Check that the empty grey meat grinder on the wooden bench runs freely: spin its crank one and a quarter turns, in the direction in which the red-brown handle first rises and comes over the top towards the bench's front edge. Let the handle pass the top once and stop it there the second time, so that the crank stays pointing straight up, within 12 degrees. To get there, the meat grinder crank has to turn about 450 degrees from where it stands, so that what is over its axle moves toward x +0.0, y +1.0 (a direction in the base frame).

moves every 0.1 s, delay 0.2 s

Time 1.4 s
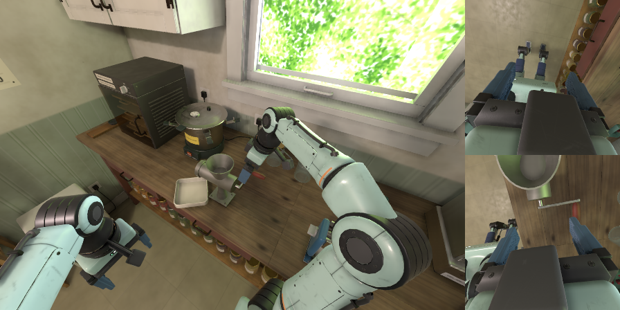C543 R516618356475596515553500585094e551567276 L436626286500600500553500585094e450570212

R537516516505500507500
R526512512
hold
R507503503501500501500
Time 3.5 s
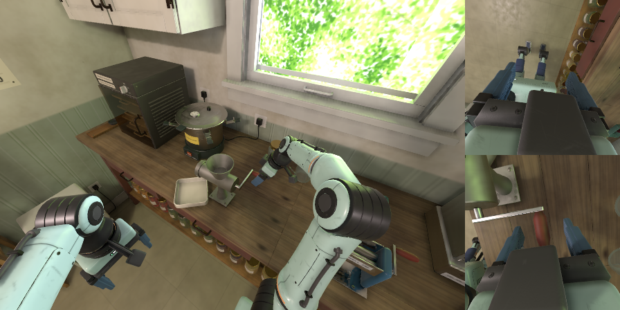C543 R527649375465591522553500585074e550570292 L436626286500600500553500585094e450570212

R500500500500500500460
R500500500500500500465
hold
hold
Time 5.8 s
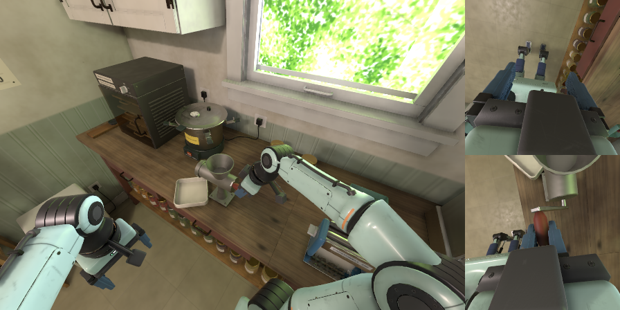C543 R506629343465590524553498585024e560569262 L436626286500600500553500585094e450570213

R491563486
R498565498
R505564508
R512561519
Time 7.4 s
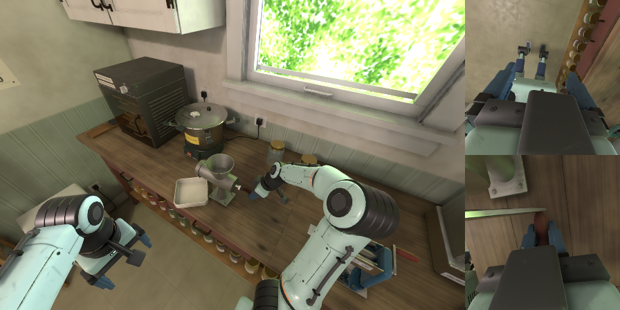C543 R521670367464591522553500585024e557574294 L436626286500600500553500585094e450570212

R510438515
R503436505
R496436495
R489438483
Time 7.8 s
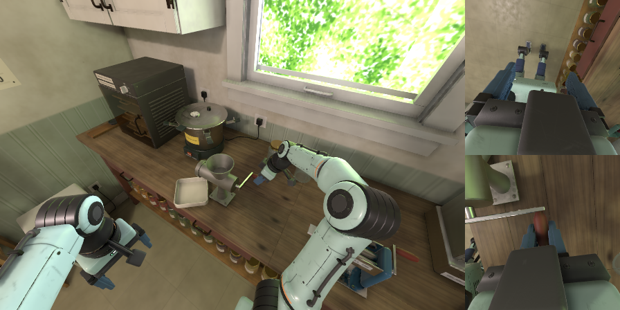C543 R527651376464591522553500585024e557573293 L436626286500600500553500585094e450570213

R483443473
R477452464
R473462458
R472474456
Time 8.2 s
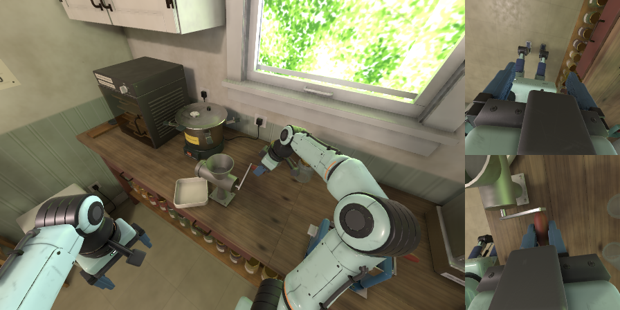C543 R524634371465591523553499585024e558571285 L436626286500600500553500585094e450570212

R473485457
R478493465
R482498472
R489500482
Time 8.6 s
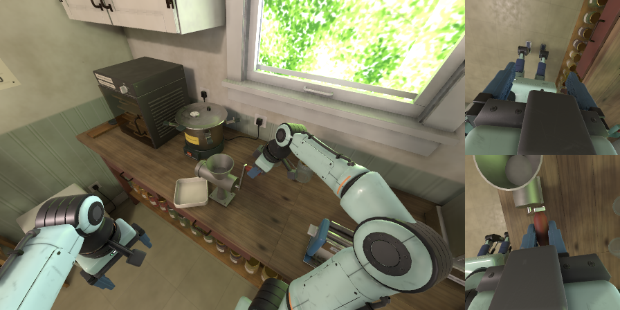C543 R517625360465590524553498585024e561570275 L436626286500600500553500585094e450570212

hold
hold
R498501496
hold
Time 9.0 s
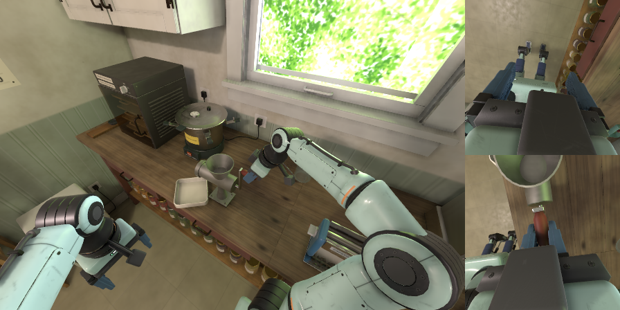C543 R514624354465590524553499585024e562570271 L436626286500600500553500585094e450570212

hold
hold
R499501498499500500515
hold
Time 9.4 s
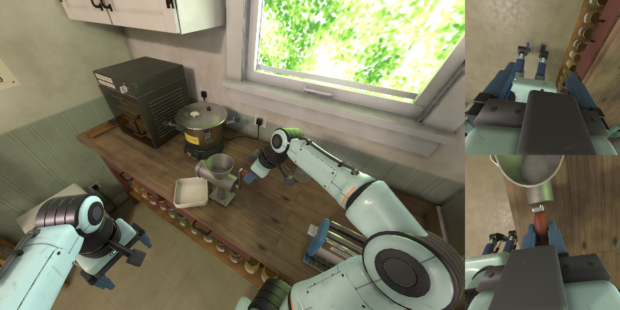C543 R514624354464590523553499585023e562570271 L436626286500600500553500585094e450570212

hold
hold
R501499500499500500540
R504490497500500500540
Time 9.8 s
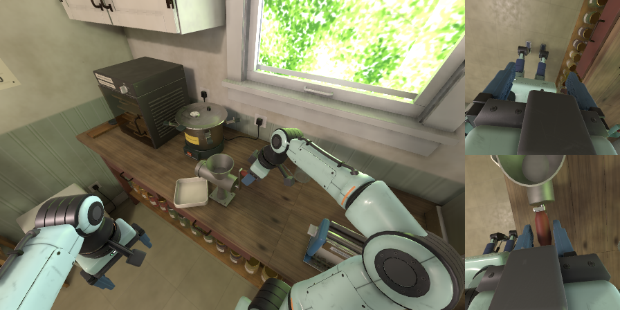C543 R513625354464591523553499585038e562570271 L436626286500600500553500585094e450570212

R509478494500500500526
R516460490
R521447487
R522443486
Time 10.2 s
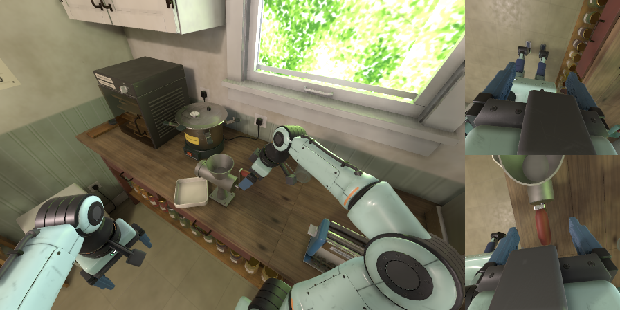C543 R515621353464591523553500585094e563571270 L436626286500600500553500585094e450570212

R520450487
R514466491
R508481495
hold
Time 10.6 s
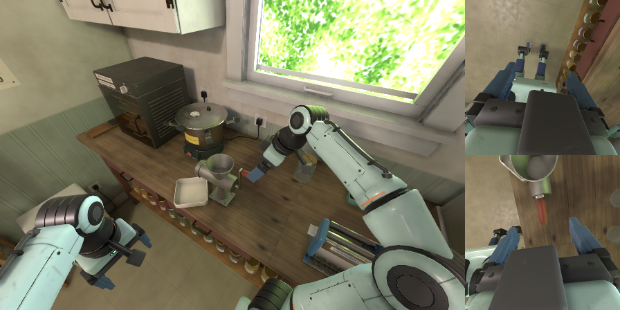C543 R520607349464591523553500585094e564571267 L436626286500600500553500585094e450570212

hold
hold
hold
hold
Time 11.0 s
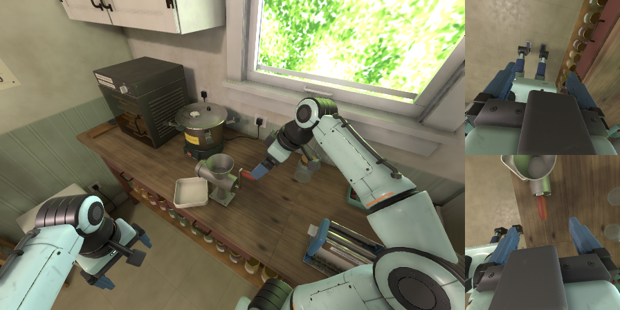C543 R522602348464591523553500585094e564571266 L436626286500600500553500585094e450570212

hold
hold
hold
hold
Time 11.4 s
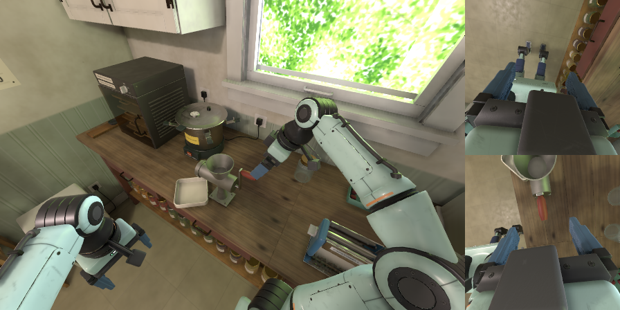C543 R522602348464591523553500585094e564571266 L436626286500600500553500585094e450570212

hold
hold
